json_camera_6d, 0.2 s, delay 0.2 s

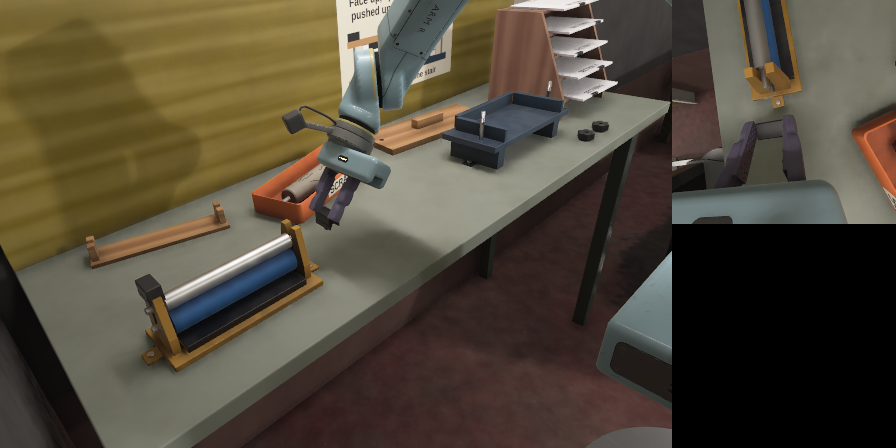R -23 -28 680, -43 90 5, -66 -35 67, 30. Camera 410, -7 -85 -52
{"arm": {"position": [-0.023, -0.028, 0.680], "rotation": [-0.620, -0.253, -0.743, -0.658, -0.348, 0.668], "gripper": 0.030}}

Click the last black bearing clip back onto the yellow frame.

{"arm": {"position": [-0.058, -0.052, 0.635], "rotation": [-0.620, -0.253, -0.743, -0.658, -0.347, 0.668], "gripper": 0.001}}
